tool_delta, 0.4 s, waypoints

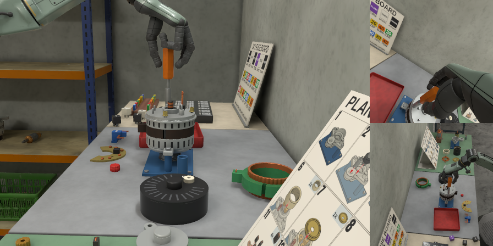R -40 67 904, 0 100 1, 99 0 -12, 34, tips 20 29 149, 31 83 150, 8 83 150, -13 48 79. Base. Camera 323, 0 25 97, 100 -2 0

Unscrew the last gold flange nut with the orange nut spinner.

R500500500500499573492t500505500i500494500m501495500r500500500
